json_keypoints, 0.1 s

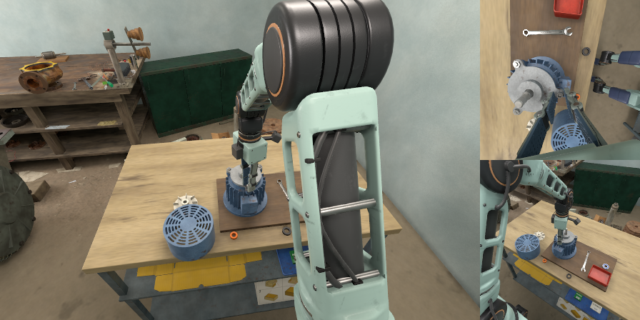R 507 39 178, -1 -1 -100, -92 -39 1, 22. Base. Head -7 40. Camera 4 126 710, 76 -9 -65, -11 -99 0
{"arm": {"points": [508.4, 39.9, 298.0, 526.3, 47.4, 177.7, 487.4, 30.8, 178.3]}, "base": [0.0, 0.0, 0.000], "head": [-0.114, 0.705]}

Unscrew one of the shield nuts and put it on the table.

{"arm": {"points": [508.4, 38.9, 298.0, 526.5, 46.5, 177.8, 487.4, 30.3, 178.3]}, "head": [-0.113, 0.704]}
